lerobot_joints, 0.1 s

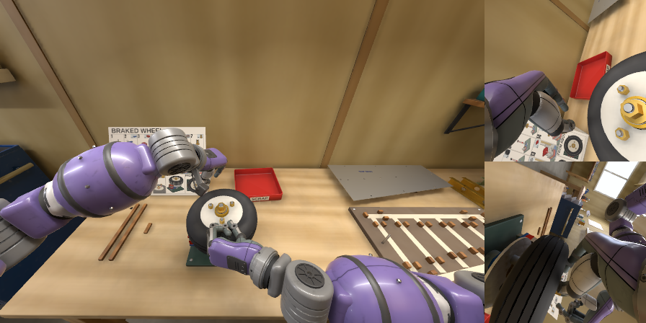R joints 66 43 -83 137 -18 -42 -14, 410 48 990, 94 22 -24, -23 97 0, 10, tips 15 29 124, 15 64 126, 6 44 74, -10 40 66. L joints 90 41 -64 116 40 -75 21, 555 94 1029, 32 23 -92, -75 65 -11, 9, tips 15 -30 125, 15 -64 125, 6 -44 74, -10 -40 66. Torso joints 453. Base. Head 0 34. Camera 165 0 1357, 83 0 -57, 0 -100 0
{"right_j1.pos": 66.5, "right_j2.pos": 42.9, "right_j3.pos": -83.3, "right_j4.pos": 137.0, "right_j5.pos": -18.1, "right_j6.pos": -42.1, "right_j7.pos": -13.6, "right_grip.pos": 10, "right_thumb_x.pos": 14.8, "right_thumb_y.pos": 29.5, "right_thumb_z.pos": 124.1, "right_index_x.pos": 15.1, "right_index_y.pos": 64.4, "right_index_z.pos": 125.8, "right_middle_x.pos": 6.1, "right_middle_y.pos": 43.8, "right_middle_z.pos": 74.2, "right_ring_x.pos": -9.9, "right_ring_y.pos": 40.2, "right_ring_z.pos": 66.5, "left_j1.pos": 89.5, "left_j2.pos": 41.1, "left_j3.pos": -64.0, "left_j4.pos": 115.5, "left_j5.pos": 40.2, "left_j6.pos": -75.5, "left_j7.pos": 20.9, "left_grip.pos": 10, "left_thumb_x.pos": 14.8, "left_thumb_y.pos": -29.8, "left_thumb_z.pos": 124.5, "left_index_x.pos": 15.1, "left_index_y.pos": -63.9, "left_index_z.pos": 125.1, "left_middle_x.pos": 6.1, "left_middle_y.pos": -43.9, "left_middle_z.pos": 74.4, "left_ring_x.pos": -9.9, "left_ring_y.pos": -40.0, "left_ring_z.pos": 66.0, "t1.pos": 453.2, "forward.pos": 0.0, "left.pos": 0.0, "turn_left.pos": 0.0, "pan.pos": 0.1, "tilt.pos": 34.4}

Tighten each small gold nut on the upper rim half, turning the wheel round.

{"right_j1.pos": 63.1, "right_j2.pos": 37.5, "right_j3.pos": -82.2, "right_j4.pos": 137.0, "right_j5.pos": -21.8, "right_j6.pos": -52.8, "right_j7.pos": -14.1, "right_grip.pos": 10, "right_thumb_x.pos": 15.2, "right_thumb_y.pos": 30.5, "right_thumb_z.pos": 123.6, "right_index_x.pos": 14.9, "right_index_y.pos": 64.3, "right_index_z.pos": 125.8, "right_middle_x.pos": 5.8, "right_middle_y.pos": 43.2, "right_middle_z.pos": 74.0, "right_ring_x.pos": -9.9, "right_ring_y.pos": 39.9, "right_ring_z.pos": 65.9, "left_j1.pos": 89.5, "left_j2.pos": 41.0, "left_j3.pos": -64.0, "left_j4.pos": 115.5, "left_j5.pos": 40.1, "left_j6.pos": -75.4, "left_j7.pos": 20.9, "left_grip.pos": 9, "left_thumb_x.pos": 14.3, "left_thumb_y.pos": -29.1, "left_thumb_z.pos": 124.4, "left_index_x.pos": 14.7, "left_index_y.pos": -64.3, "left_index_z.pos": 125.0, "left_middle_x.pos": 5.8, "left_middle_y.pos": -44.0, "left_middle_z.pos": 74.0, "left_ring_x.pos": -9.9, "left_ring_y.pos": -40.0, "left_ring_z.pos": 66.1, "t1.pos": 453.3, "forward.pos": 0.2, "left.pos": 0.1, "turn_left.pos": 0.0, "pan.pos": 0.0, "tilt.pos": 34.4}
